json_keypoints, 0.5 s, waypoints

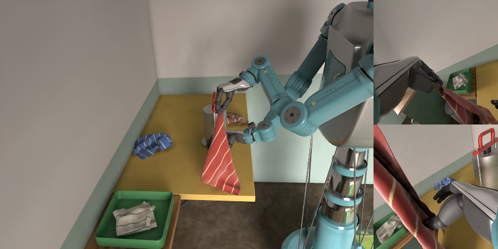R 534 16 152, 71 57 -41, 62 -78 0, 59, tips 15 10 124, 21 84 125, 4 83 125. L 507 44 345, 36 27 -89, -72 -53 -45, 0, tips 12 -43 124, 21 -47 125, 4 -49 125. Base. Camera 449 1076 865, 15 -86 -48, -99 -13 -8
{"right": {"points": [448.3, -52.1, 201.5, 509.6, 46.7, 152.1, 558.4, -14.9, 152.2], "thumb": [15.0, 9.8, 124.0], "index": [21.1, 83.5, 124.9], "middle": [4.1, 83.4, 125.1]}, "left": {"points": [463.0, 11.2, 451.7, 499.4, 38.4, 340.2, 513.8, 48.9, 349.2], "thumb": [12.2, -42.7, 123.8], "index": [21.2, -47.4, 124.7], "middle": [4.2, -49.3, 124.9]}, "base": [0.0, 0.0, 0.000]}

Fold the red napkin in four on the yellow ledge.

{"right": {"points": [453.6, -58.9, 173.4, 515.7, 38.6, 123.9, 562.7, -20.6, 124.0], "thumb": [15.0, 11.7, 124.0], "index": [21.1, 82.4, 124.9], "middle": [4.1, 82.8, 125.0]}, "left": {"points": [463.1, 11.3, 451.7, 499.3, 38.3, 340.1, 513.9, 49.0, 349.3], "thumb": [16.9, -58.6, 117.7], "index": [20.1, -37.9, 120.0], "middle": [4.8, -44.8, 122.6]}, "base": [0.2, 0.1, 0.000]}
